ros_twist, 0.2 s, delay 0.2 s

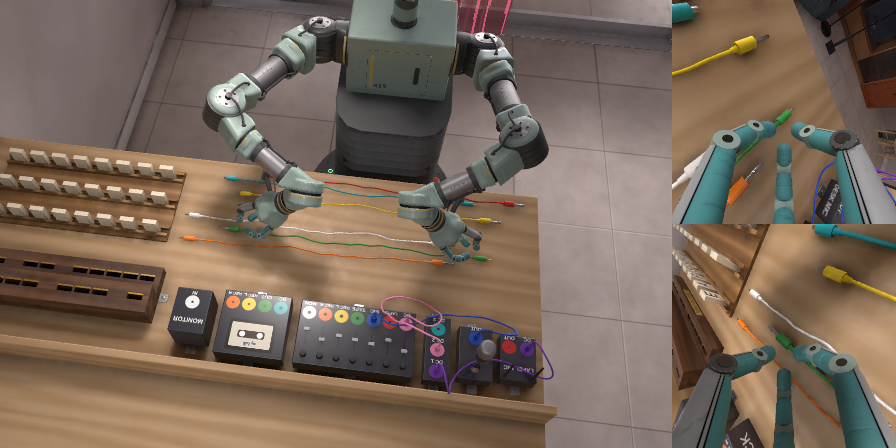R 513 -343 54, 0 -67 -74, 0 74 -67, 24, tips 0 -20 147, 18 10 147, -18 10 147. L 517 227 54, 0 67 -74, 0 74 67, 21, tips 0 18 146, 17 -9 147, -16 -9 147. Base. Camera 1317 -35 1511, -49 -5 -87, -12 99 1

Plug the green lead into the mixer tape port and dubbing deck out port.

right_twist: {linear: {x: -0.003, y: -0.018, z: -0.046}, angular: {x: 0.00, y: 0.00, z: 0.00}}
right_gripper: {position: 0.024}
right_thumb: {thumb_x: 0.000, thumb_y: 0.000, thumb_z: 0.000}
right_index: {index_x: 0.000, index_y: 0.000, index_z: 0.000}
right_middle: {middle_x: 0.000, middle_y: 0.000, middle_z: 0.000}
left_twist: {linear: {x: 0.001, y: 0.016, z: -0.047}, angular: {x: 0.00, y: 0.00, z: 0.00}}
left_gripper: {position: 0.021}
left_thumb: {thumb_x: 0.000, thumb_y: 0.000, thumb_z: 0.000}
left_index: {index_x: 0.000, index_y: 0.000, index_z: 0.000}
left_middle: {middle_x: 0.000, middle_y: 0.000, middle_z: 0.000}
cmd_vel: {linear: {x: 0.000, y: 0.000}, angular: {z: 0.00}}
